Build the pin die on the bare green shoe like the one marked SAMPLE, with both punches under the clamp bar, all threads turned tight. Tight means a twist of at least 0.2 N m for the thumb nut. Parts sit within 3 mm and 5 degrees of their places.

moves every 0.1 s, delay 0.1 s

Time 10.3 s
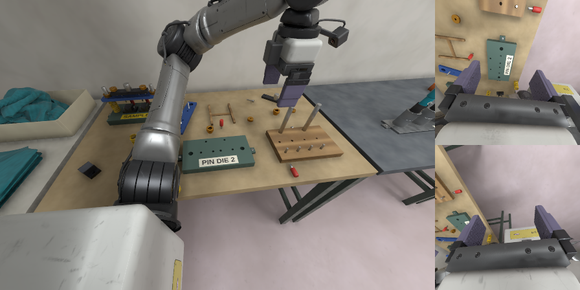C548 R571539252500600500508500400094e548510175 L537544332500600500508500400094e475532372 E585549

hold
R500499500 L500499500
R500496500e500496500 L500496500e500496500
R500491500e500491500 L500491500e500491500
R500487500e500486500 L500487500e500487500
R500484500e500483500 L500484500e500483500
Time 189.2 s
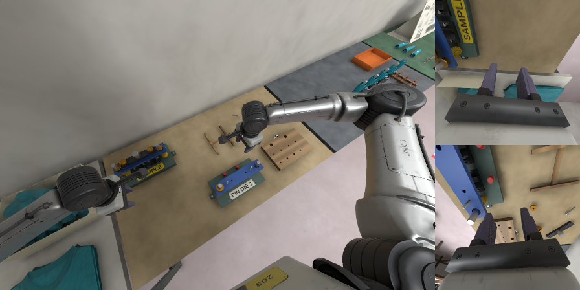C562 R531634324500600499449501586048e610572316 L427628267500600500541500409038e371581208 E476562

R526513542
R525514542
R525516541
R525517541
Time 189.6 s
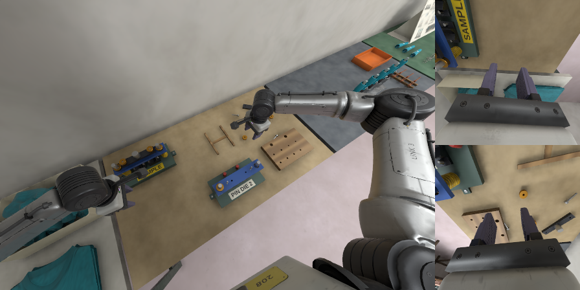C562 R542640342500600499449501586048e615573313 L427628267500600500541500409038e371581208 E476562

R525518540
R525519540e496504502
R524520540
R523522540
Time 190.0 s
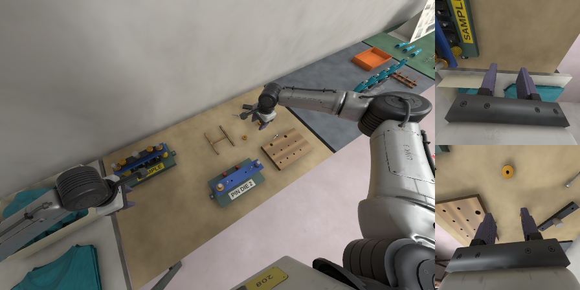C562 R554648360500600499449500586048e615575312 L427628267500600500541500409038e371581208 E476562

R522525536
R519527532
R512527522
R505524511
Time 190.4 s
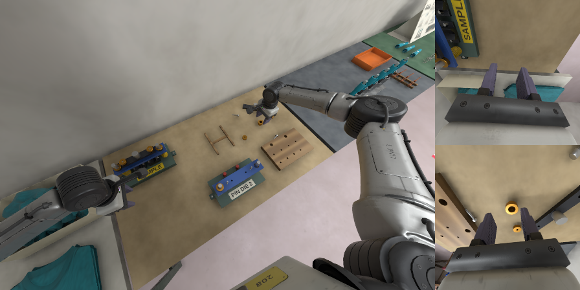C562 R563659375500600499449500586048e609581315 L427628268500600500541500409038e371581208 E476562

R501514503
R500505500
hold
hold
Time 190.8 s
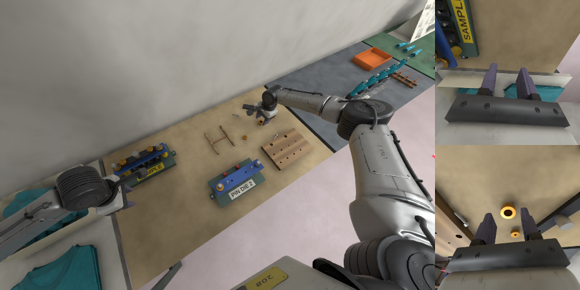C562 R564664377500600500449500586048e606584316 L427628267500600500541500409038e371581208 E476562

hold
hold
R500505500
R499511501
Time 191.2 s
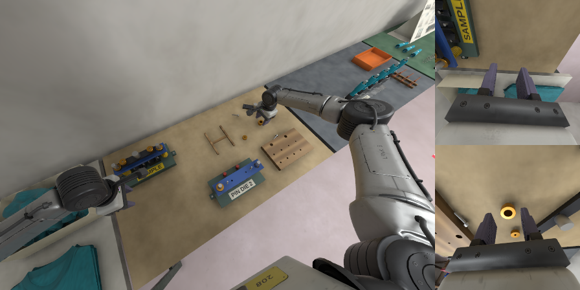C562 R564665377500600500449500586048e606584316 L427628267500600500541500409038e371581208 E476562

R499514500
R499513500
R500508500
hold
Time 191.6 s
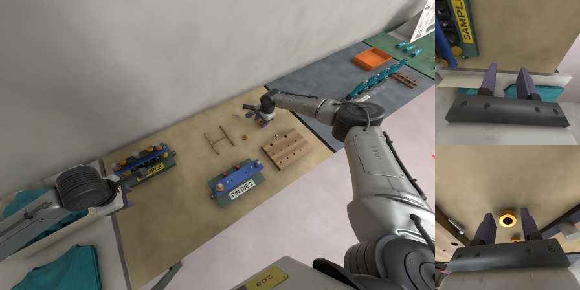C562 R563670377500600500449500586048e604587316 L427628267500600500541500409038e371581208 E476562

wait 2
R500500500500500500460
R500500500500500500460
R500500500500500500460
R500500500500500500460
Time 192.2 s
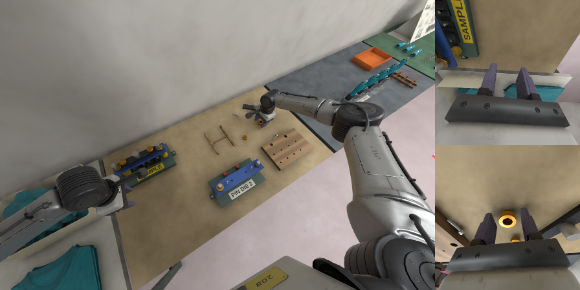C562 R563670377500600500449500586044e604588316 L427628267500600500541500409038e371581208 E476562

R500500500500500500466e499496501
hold
R500493499
R499480496
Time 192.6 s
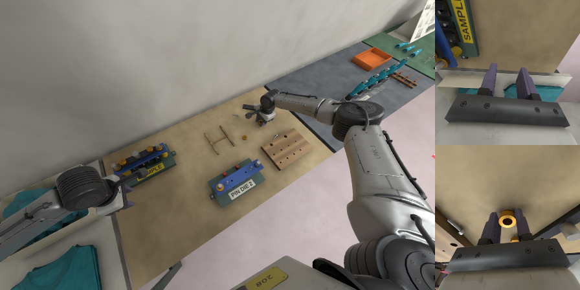C562 R563670377500600500449500586030e604587316 L427628268500600500541500409038e371581208 E476562

R497469488
R494462477
R491462467
R489465460
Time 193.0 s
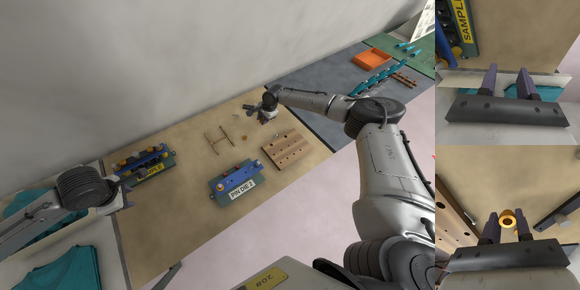C562 R562658371500600500449500586030e611580314 L427628268500600500541500409038e371581208 E476562

R488468457
R488471455e520485488
R487473454e516486490
R487475453
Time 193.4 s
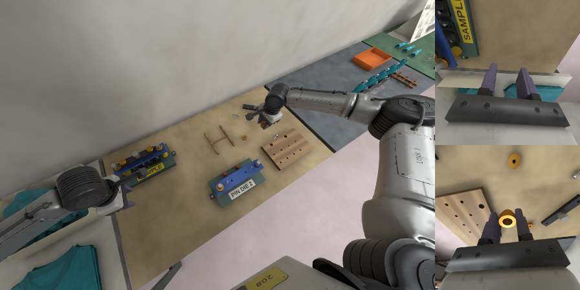C562 R557644353500600501449499586030e622574308 L427628267500600500541500409038e371581208 E476562

R487477453
R487478452
R486480451
R486482450
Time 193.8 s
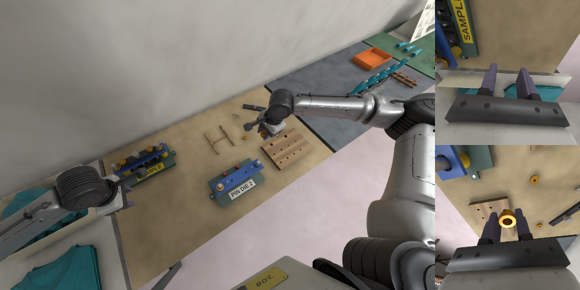C562 R552633332500600501449500586030e627570305 L427628267500600500541500409038e371581208 E476562

R486486450
R486491449
R488500458e492498507
R492512475e493504506
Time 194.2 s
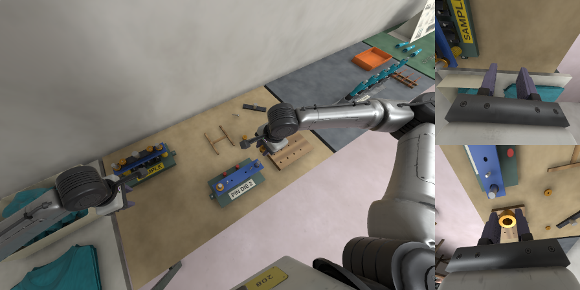C562 R546627310500600501449500586030e626569305 L427628267500600500541500409038e371581208 E476562

R496515488e496506504
hold
hold
hold
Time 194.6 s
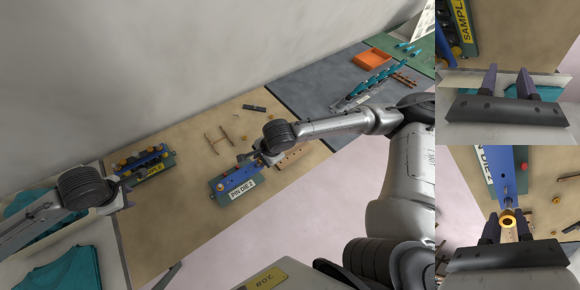C562 R544632303500600500449500586030e624571307 L427628267500600500541500409038e371581208 E476562

R500500500
R500501500
R499501501
R499503502
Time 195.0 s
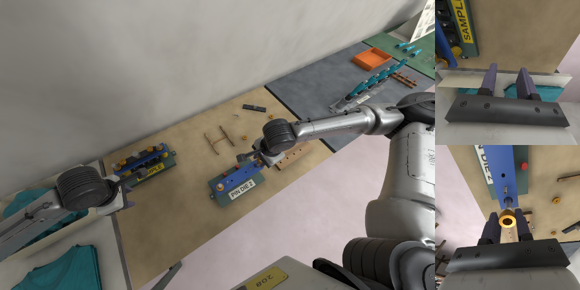C562 R544632303500600500449500586030e624571307 L427628267500600500541500409038e371581208 E476562

R500507502
R500509500
R500509499
R500506500
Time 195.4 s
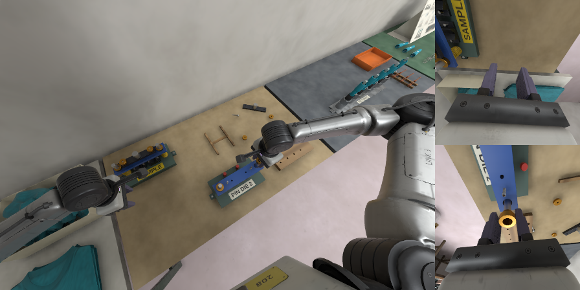C562 R543635304500600500449500586030e624572307 L427628267500600500541500409038e371581208 E476562

hold
hold
R500500500
hold
R500503500
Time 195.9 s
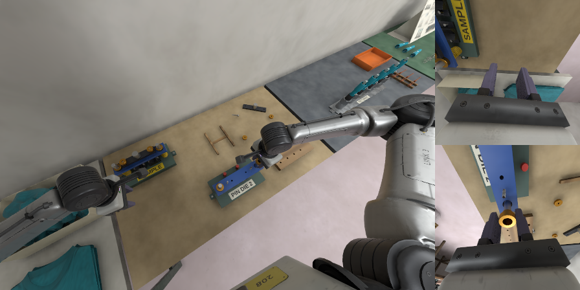C562 R543636304500600500449500586030e623573307 L427628267500600500541500409038e371581208 E476562

R500509500
R500515500
R500517499
R500514500
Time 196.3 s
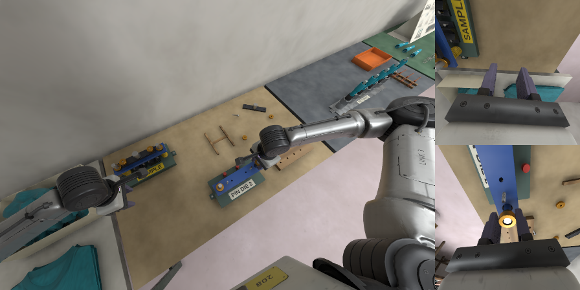C562 R543641304500600500449500586030e623574307 L427628267500600500541500409038e371581208 E476562

R500509500
R500506500
R500506500
R500505500
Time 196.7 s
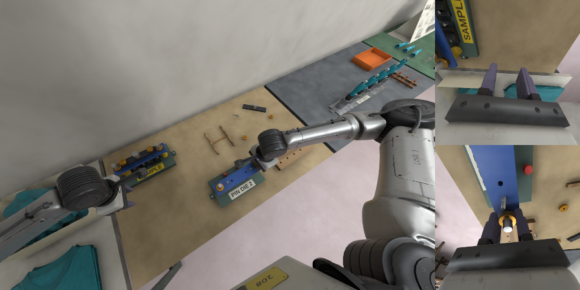C562 R543645304500600500449500586030e622577308 L427628268500600500541500409038e371581208 E476562

R500503500
hold
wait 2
R500499500500500500510
R500499500500500500505
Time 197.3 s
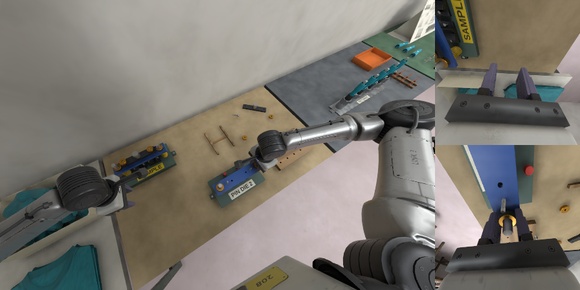C562 R543646304500600500449500586030e622577308 L427628267500600500541500409038e371581208 E476562

R500500500
hold
R500497500
R500490500
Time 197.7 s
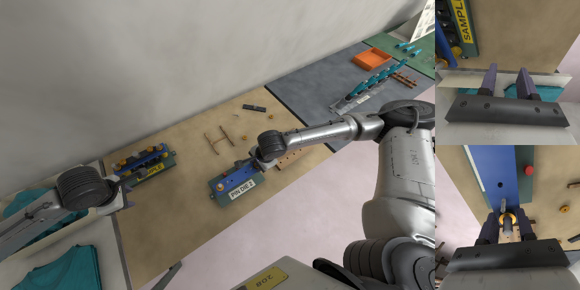C562 R543646304500600500449500586035e622577308 L427628267500600500541500409038e371581208 E476562

R500489500
R500494500
hold
R500500500
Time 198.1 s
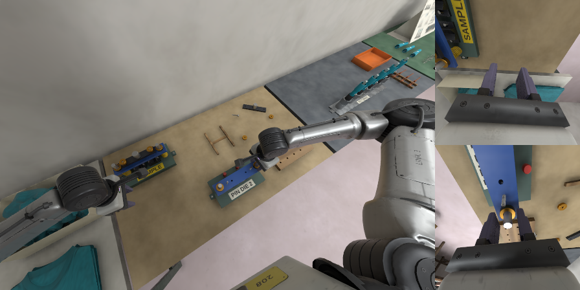C562 R543643304500600500449500586035e623576307 L427628267500600500541500409038e371581208 E476562

hold
R500500500500500500485
hold
R500500500
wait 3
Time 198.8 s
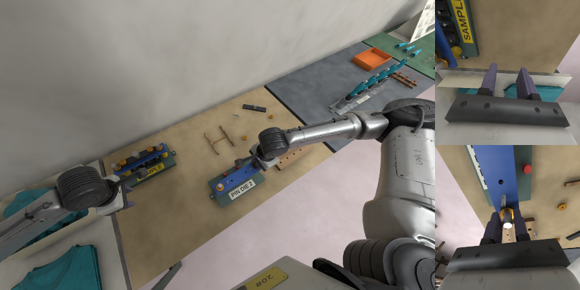C562 R543643304500600500449500586020e623576307 L427628267500600500541500409038e371581208 E476562

R501502500
R502505499
R502507498499500499500
R501507498
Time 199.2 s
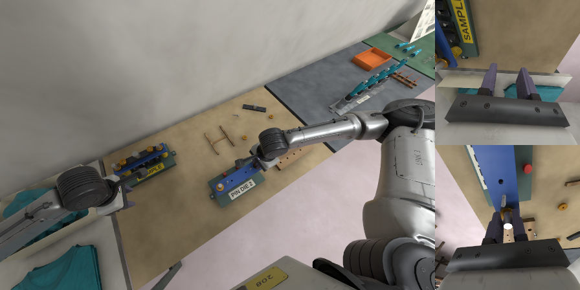C562 R544644304500600500449500586020e623576307 L427628268500600500541500409038e371581208 E476562

R500507499
R500508500
R501511499
R502514498499501499500
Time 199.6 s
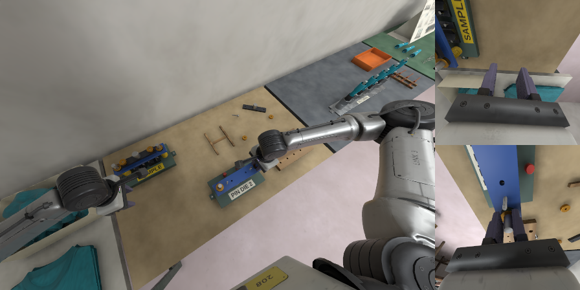C562 R544645303500600499449501586020e622577307 L427628268500600500541500409038e371581208 E476562

R503515497
hold
R501512499
R499505501499500500500
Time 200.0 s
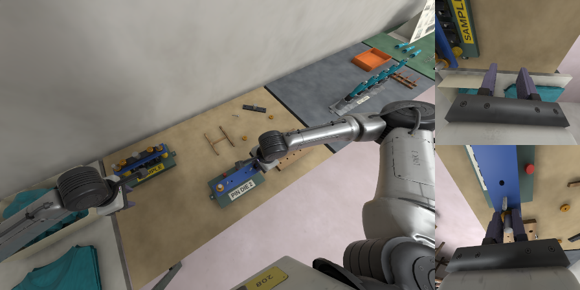C562 R544645303500600500449500586020e623577307 L427628268500600500541500409038e371581208 E476562

R498502501500500500500
R498502501e496497503
hold
hold
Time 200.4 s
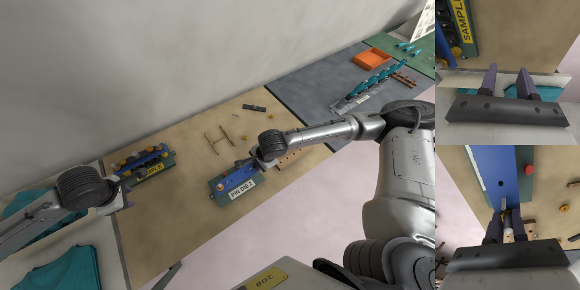C562 R544645304500600500449500586020e622577308 L427628268500600500541500409038e371581208 E476562

hold
R500489500
R500475500500501500500
R502462503500505500500
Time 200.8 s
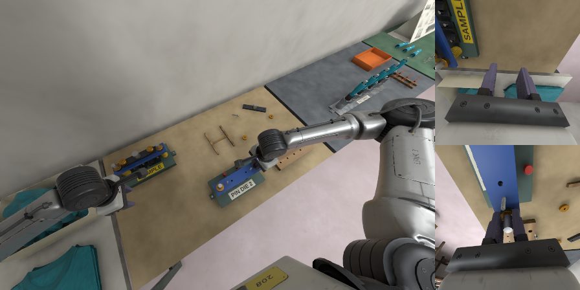C562 R543643304500600500449500586020e622576308 L427628267500600500541500409038e371581208 E476562

R505457508500510500500
R513464519500516500500
R521477530500520500500
R527494537500523500500
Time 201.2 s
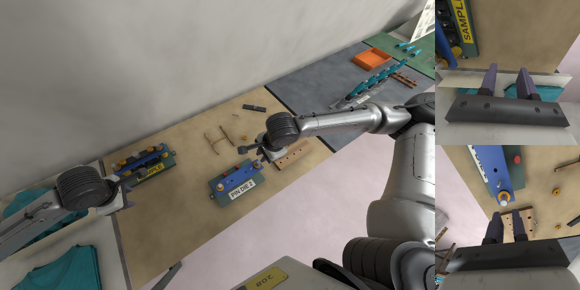C562 R546627308500600500462500593020e627569304 L427628268500600500541500409038e371581208 E476562

R528508539500525500500
R527517539500526500500
R526522538500527500500
R526525536501528500500e504502496
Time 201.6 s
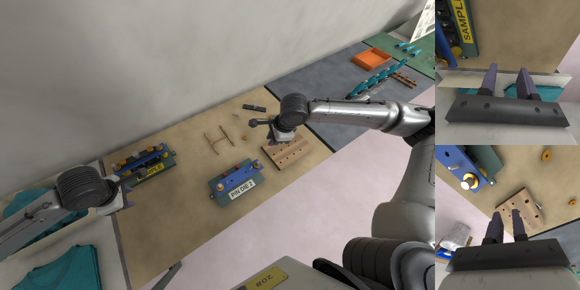C562 R558628325500600499498501600020e634569298 L427628267500600500541500409038e371581208 E476562

R525527534501528500500
R524529534500528500500
R523531533500527499500
R522533532501525499500
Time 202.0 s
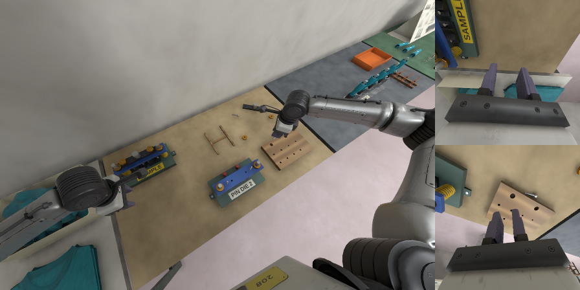C562 R569640340499600499540501592020e635571297 L427628267500600500541500409038e371581208 E476562

R522535530501524500500
R520537528500522500500
R517537524500518500500
R510532516501512500500
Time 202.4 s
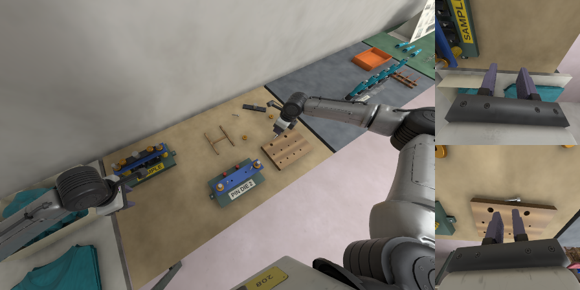C562 R579655353500600500570500571020e631576300 L427628267500600500541500409038e371581208 E476562

R505525508501507500500
R501515502
hold
hold
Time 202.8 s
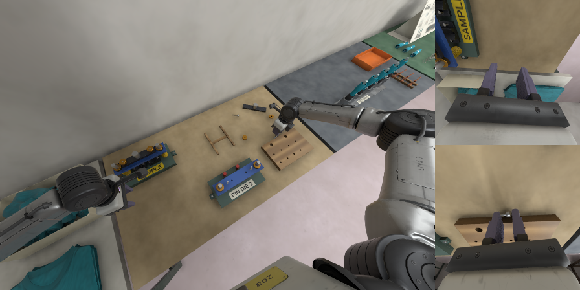C562 R582666358500600500579500561020e628580303 L427628267500600500541500409038e371581208 E476562

R500500500
R500501500
R500506500
R500511500e495501504
R500512500
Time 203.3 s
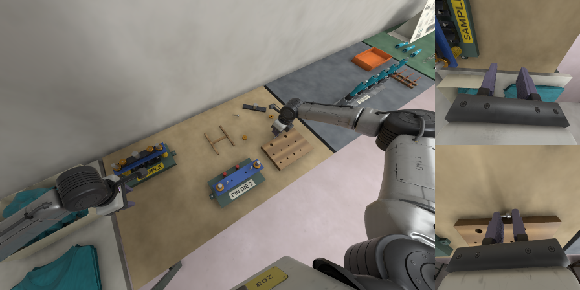C562 R582667358500600500579500562020e627581303 L427628268500600500541500409038e371581208 E476562

R500510501
R501507500
hold
hold
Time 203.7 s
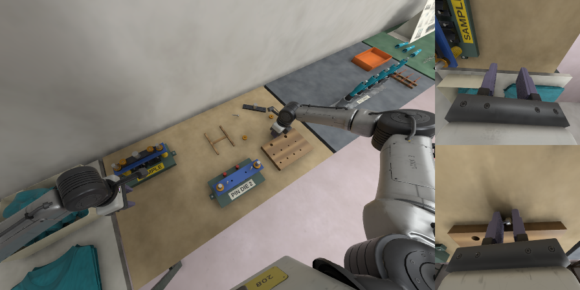C562 R582671358500600500579500562020e626582304 L427628267500600500541500409038e371581208 E476562

hold
hold
R500500500500500500480
hold
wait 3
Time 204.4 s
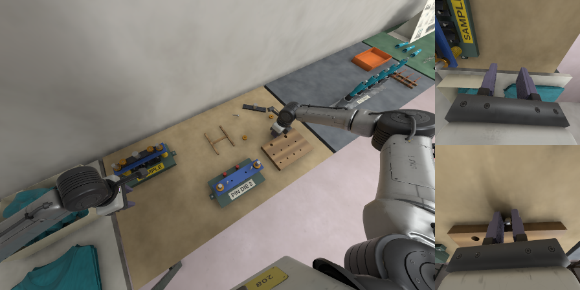C562 R582671358500600500579500562014e626582304 L427628267500600500541500409038e371581208 E476562

hold
R499500501
R496499506500495500500
R492497512500488500500
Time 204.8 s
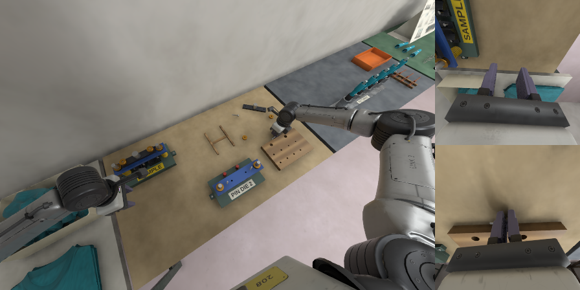C562 R582671359500600500578500563007e626582304 L427628267500600500541500409038e371581208 E476562

R488497516500484500500
R487499518500483500500
R489502516500484500500
R491503513500487500500
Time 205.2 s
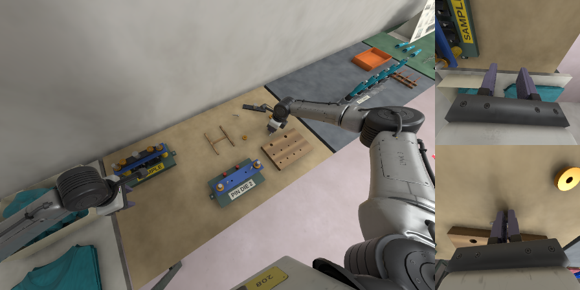C562 R577671366500600500561500579007e620583308 L427628268500600500541500409038e371581208 E476562

R495502508500492500500
hold
R500500500
hold
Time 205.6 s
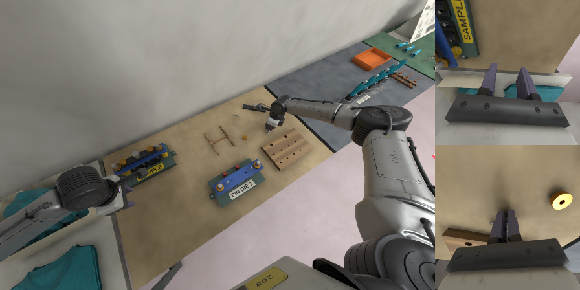C562 R575671368500600500553500585007e616585310 L427628268500600500541500409038e371581208 E476562

R500500500500500500519
hold
hold
hold
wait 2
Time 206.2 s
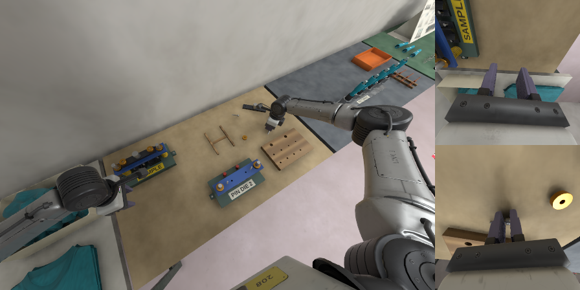C562 R575671368500600500553500585018e616585310 L427628267500600500541500409038e371581208 E476562

R500499500500501500500
R500492499500506500500
R500484499500512500500
R500486497500522500500
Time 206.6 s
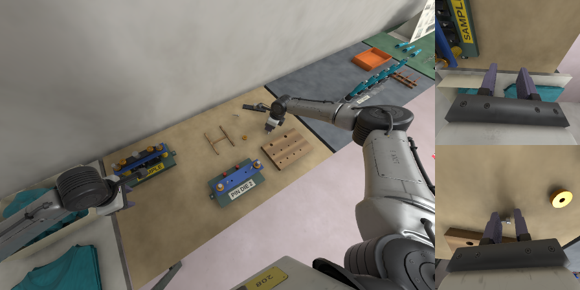C562 R575670368500600500556500583026e617584310 L427628267500600500541500409038e371581208 E476562

R500491496500531500500e505493498
R499495494500534500500e503494500
R498496494500535500500
R499497494500535500500
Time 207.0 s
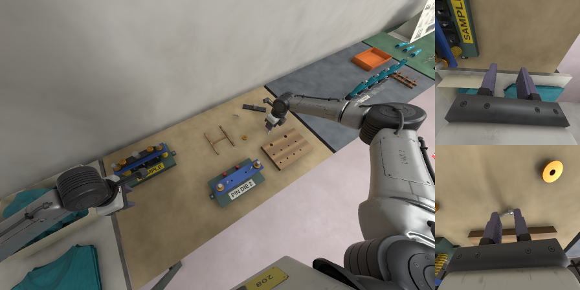C562 R574665367500600500585500553026e619581309 L427628267500600500541500409038e371581208 E476562

R500497494500535500500
R499498494500535500500
R499499494500535500500
R499500493500535500500
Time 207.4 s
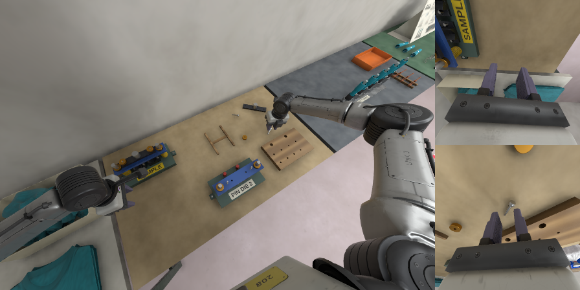C562 R574664364500600500600500503026e621581308 L427628267500600500541500409038e371581208 E476562

R499502493500534500500e502497499
R499506494500528500500
R499509497500520500500
R500508499500511500500
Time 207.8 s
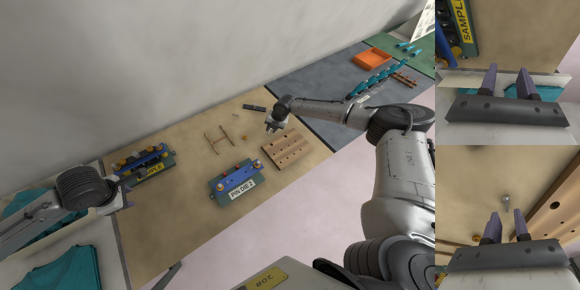C562 R574665361500600501589500455026e622580307 L427628267500600500541500409038e371581208 E476562

hold
R500500500
hold
hold
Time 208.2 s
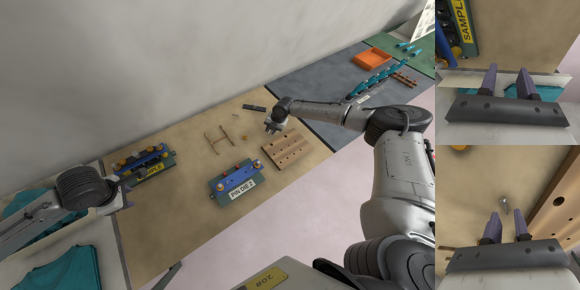C562 R574667361501600500585500447026e621581307 L427628268500600500541500409038e371581208 E476562

R499503501500498500500
R498508501
R497514501
R498518500500499500500
